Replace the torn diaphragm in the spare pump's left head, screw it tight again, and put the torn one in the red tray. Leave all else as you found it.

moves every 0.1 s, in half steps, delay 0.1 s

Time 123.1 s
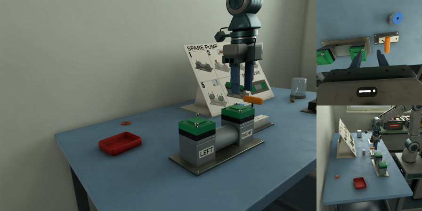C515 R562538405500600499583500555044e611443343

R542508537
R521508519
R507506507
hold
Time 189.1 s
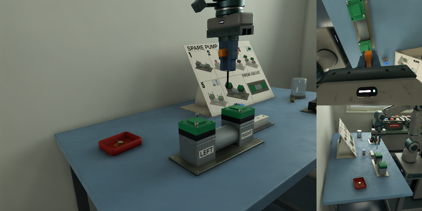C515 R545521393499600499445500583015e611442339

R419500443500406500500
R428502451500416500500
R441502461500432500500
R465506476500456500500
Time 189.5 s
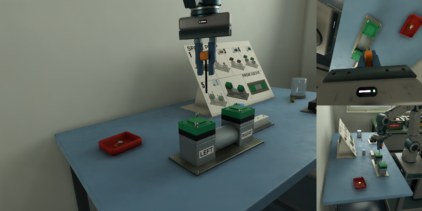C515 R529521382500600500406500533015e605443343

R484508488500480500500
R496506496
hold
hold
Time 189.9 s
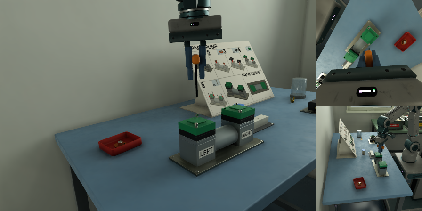C515 R524522378500600500401500514015e602444345

R501500501500500500500
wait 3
R500512500500504500500
R500526500500506500500e498502511
R499542501500510500500e497504516
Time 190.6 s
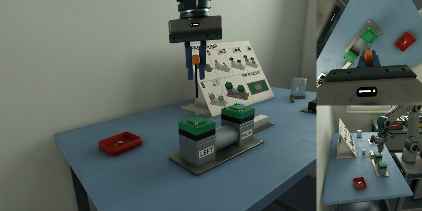C515 R524523379500600500401500514015e602444345

R500546503500510500500
R499536501
R500520500
R500510500
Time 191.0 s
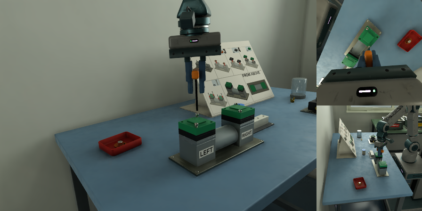C515 R524531379501600500402501520015e601445348

R500508500
R500508500
R500508500
hold
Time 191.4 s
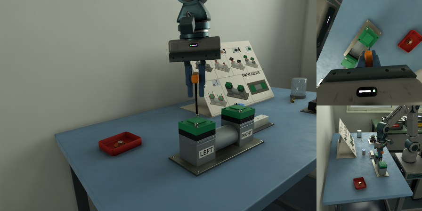C515 R524533379500600500402501520015e601445348

hold
R500504500501548501500
R500504500501594501500
R500504500501620501500
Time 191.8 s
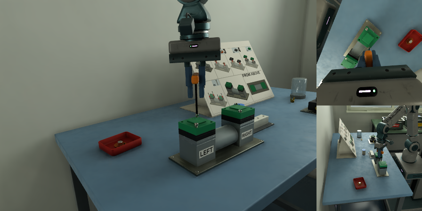C515 R524533379500600500404500529015e601445348

R499502501500622500500
R499502501500622500500
R500502500500622500500
R500502500501622501500
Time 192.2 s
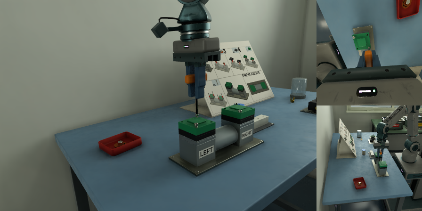C515 R524533379500600500457500590015e600445347

R500502500501622501500
R500502500500622500500
R499502501500622500500
R499502501500624500500
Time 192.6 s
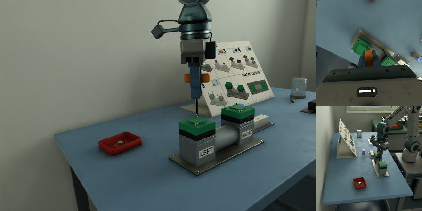C515 R524533379500600500538500593015e600445346

R500502500501624501500
R500502500503622500500
R497502500503622500500
R499502501501622501500
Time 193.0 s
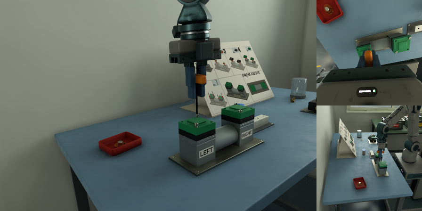C515 R524533379500600500594500534015e599445345

R499502501501620501500
R499502501501610501500
R499502501501594501500
R499502501501574501500
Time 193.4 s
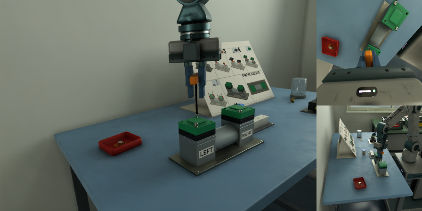C515 R524533379501600500589499455015e599445344

R499502501501554501500
R499502501501532501500
hold
hold
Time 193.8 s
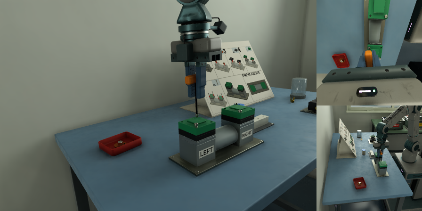C515 R524533379500600500565499424015e598445344

hold
R499494501500488500500
R499488501500472500500
R499488501500436500500
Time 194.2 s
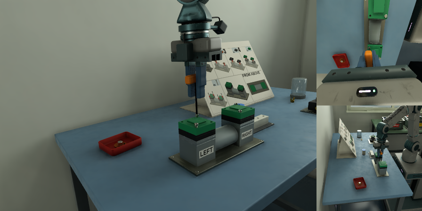C515 R524533379500600499568499427015e599445343

R500494500500402500500
R501498499500382500500
R500500500499380499500
R500500500499380499500
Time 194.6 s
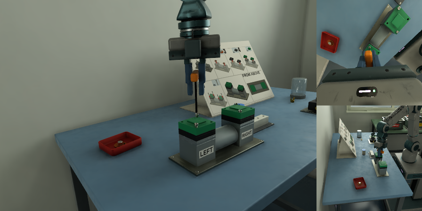C515 R524532379500600500599500484015e599445344

R500500500499380499500
R500500500497378500500
R501498499497378500500
R500500500500380500500
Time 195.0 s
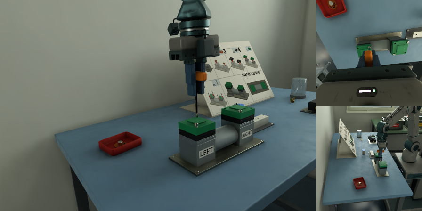C515 R524532379500600500578500562015e600445345

R500500500500380500500
R501500501500378500500
R501500501499378499500
R500500500499378499500
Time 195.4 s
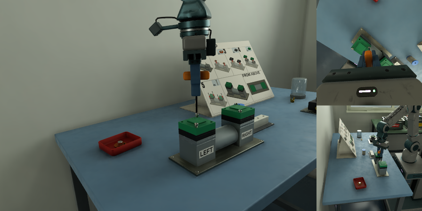C515 R524532379500600500506500600015e600445345

R500500500499380499500
R500500500499380501500
R500500500499378501500
R500498500500378500500
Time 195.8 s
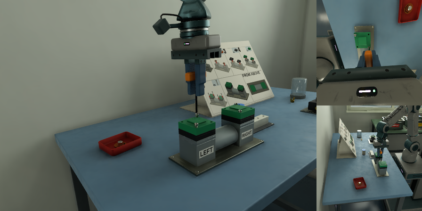C515 R524532379500600500430500572015e600445346

R500500500499382499500
R501500501499404499500
R500500500500426500500
R500500500500444500500
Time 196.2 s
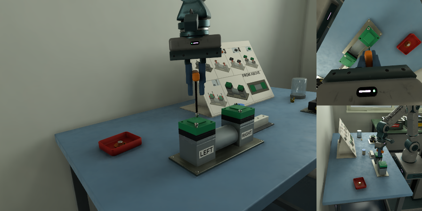C515 R524532379501600500400501507015e601445347

R500504497500454500500
R501510499499468501500
R501514499499480501500
R501510501500490500500
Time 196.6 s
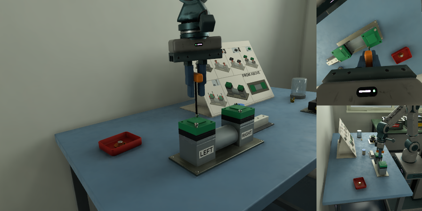C515 R524533379500600500402500478015e601445348

R500504500
hold
hold
R500504500500548500500
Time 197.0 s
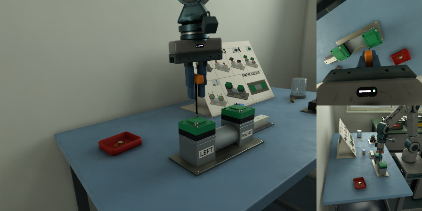C515 R524533379500600500403500475015e601445348

R500504500500594500500
R500504500500620500500
R500504500500622500500
R500504500500624500500
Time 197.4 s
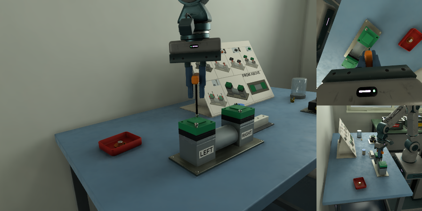C515 R524533379500600500406500534015e601445347

R500504500500624500500
R500504500500624500500
R500504500500624500500
R500502500501624499500
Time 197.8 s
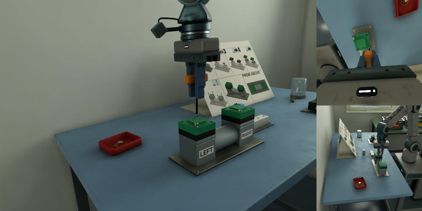C515 R524533379500600500462500593015e600445346

R500502500501624499500
R500502500500624500500
R500502500501622501500
R500502500501622501500
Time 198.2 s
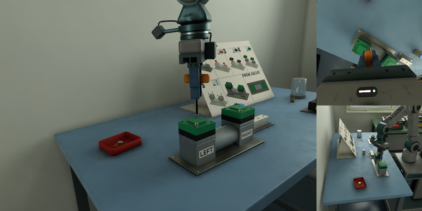C515 R524533379500600500544500590015e599445345

R500502500501624501500
R500502500500624500500
R500502500500624500500
R500502500500622500500
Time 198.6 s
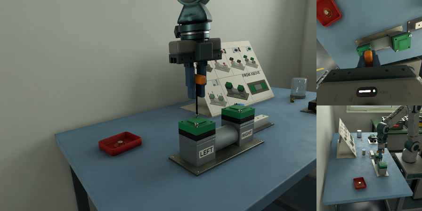C515 R524533379500600500596500528015e599445344

R500502500501622501500
R500502500501622501500
R500502500501622501500
R500502500500622500500
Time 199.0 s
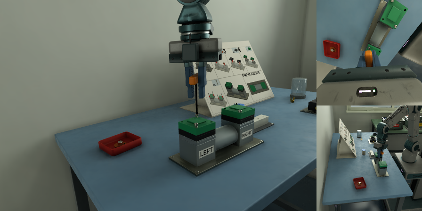C515 R524533379500600500585500447015e599445343

R500502500500620500500
R500502500500604500500
R500502500501582501500
R500502500500548500500
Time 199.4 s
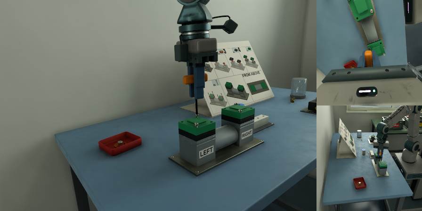C515 R524533379500600500525500403015e598445343

R500502500500520500500
hold
hold
R500494500500488500500
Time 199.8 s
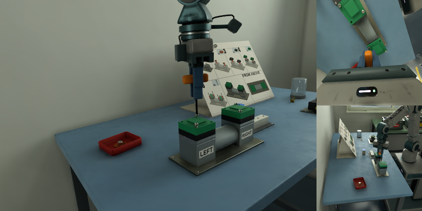C515 R524533379500600500511500401015e598445342

R500488500500472500500
R500488500500436500500
R500494500500402500500
R500500500499382499500
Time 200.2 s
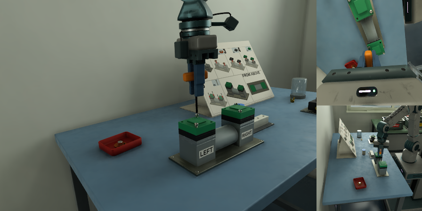C515 R524532379500600500539500408015e599445342

R500500500499380499500
R500500500499380499500
R500500500500380500500
R500500500500378500500
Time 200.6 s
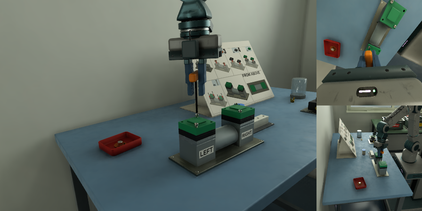C515 R524532379500600500594500467015e599445343

R500500500497378500500
R500500500499378499500
R500500500499380499500
R500498500500380500500
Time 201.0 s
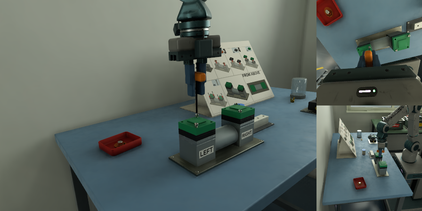C515 R524532379500600500588500548015e599445344

R501500501500378500500
R501500501499378499500
R500500500499378499500
R500500500497380500500
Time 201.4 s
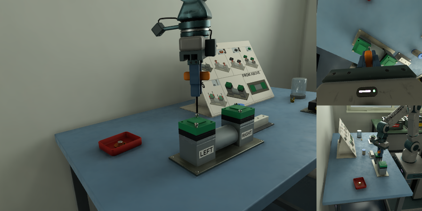C515 R524532379501600500523500597015e600445345

R500500500499378501500
R500500500500378500500
R500500500500378500500
R500500500499380499500
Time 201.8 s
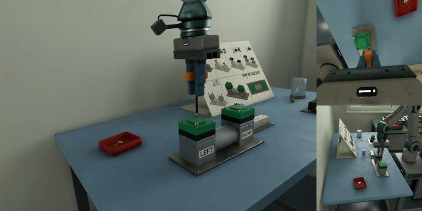C515 R524532379500600500443500582015e600445345

R501498501499380499500
R500498500500378500500
R500500500499378501500
R500500500499380501500
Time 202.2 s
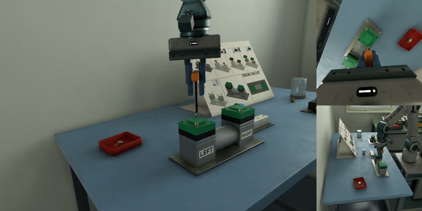C515 R524532379500600500401500513015e601445347

R500500500499386499500
R500502500500410500500
R501504499500438500500
R503510500500464500500
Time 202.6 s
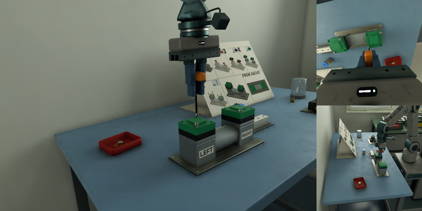C515 R524532379500600500416500446015e601445347

R500512500500478500500
hold
R500504500
hold
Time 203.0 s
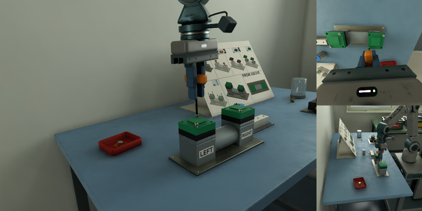C515 R524533378500600500424500435015e601445348

hold
R500504500500546500500
R500504500500594500500
R500504500500620500500
R500504500500622500500
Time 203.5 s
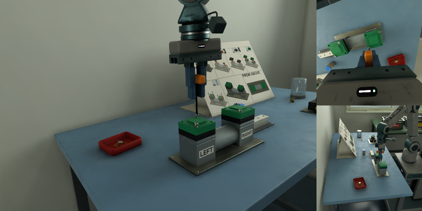C515 R524533379500600500405500469015e601445348

R500504500500624500500
R500504500500624500500
R500504500500624500500
R500504500500624500500
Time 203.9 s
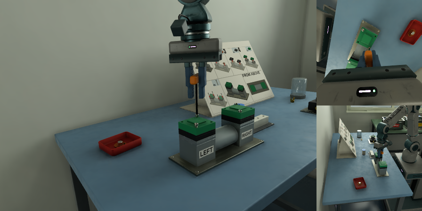C515 R524533379500600500413500549015e600445347

R500504500500624500500
R500504500500624500500
R500504500500624500500
R500504500500624500500
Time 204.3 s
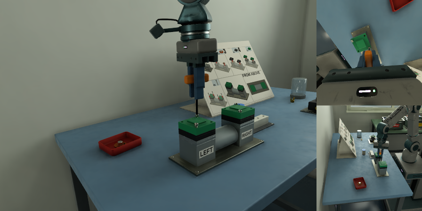C515 R524533379500600500478500598015e600445346

R500504500500622500500
R500502500500622500500
R500502500500624500500
R500502500500624500500
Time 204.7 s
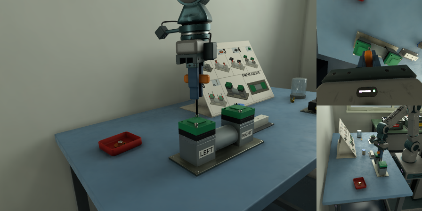C515 R524534379500600500557500582015e599445345

R500502500501624499500
R500502500500622500500
R500502500501610501500
R501502499501596501500
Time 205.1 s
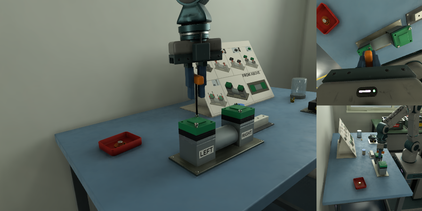C515 R524534379500600500599500513015e599445344

R499502499500580500500
R500502500500564500500
R500502500500538500500
R500502500500516500500
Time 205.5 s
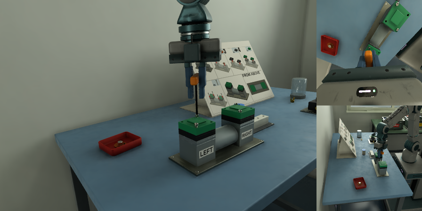C515 R524534379500600500593500463015e599445343

hold
hold
R500494500500490500500
R500488500500474500500
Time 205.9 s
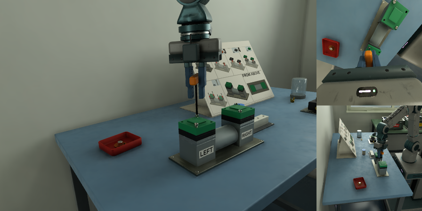C515 R524534379500600500592500461015e599445343

R500488500500438500500
R500494500500404500500
R500498500499382499500
R500500500499378499500
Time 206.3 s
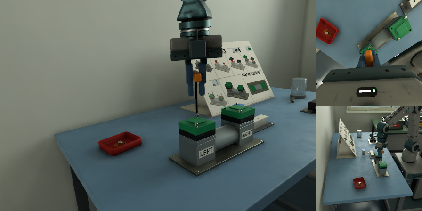C515 R524532379500600500600500508015e599445343

R500500500497378500500
R500500500497380500500
R500500500500380500500
R500500500500380500500
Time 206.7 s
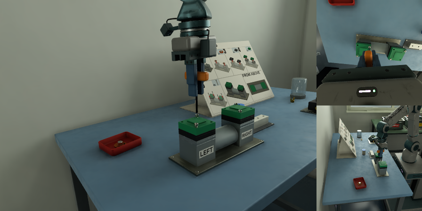C515 R524532379500600499561500580015e600445344

R501500499500378500500
R501500501499378499500
R501500501499378499500
R500500500499378499500
